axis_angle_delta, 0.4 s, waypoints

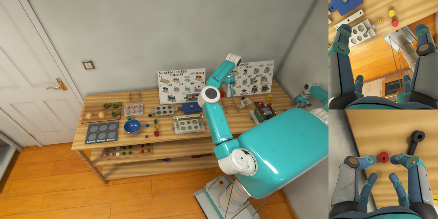R 280 -741 62, -1 0 -100, 95 31 -1, 38, tips 0 -26 124, 26 0 123, 0 26 123, -26 0 123. L 468 -39 417, 1 0 -100, -1 -100 0, 126, tips 0 73 123, 73 0 123, 0 -73 123, -73 0 123. Base. Camera -130 656 1211, 60 -26 -76, -44 -90 -4

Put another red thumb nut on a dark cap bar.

right position: 0.2 0.2 -4.5; thumb: 0.0 0.0 0.0; index: 0.0 0.0 0.0; middle: 0.0 0.0 0.0; ring: 0.0 0.0 0.0
left position: 0.0 0.0 0.0
base: 0.0 0.0 0.0
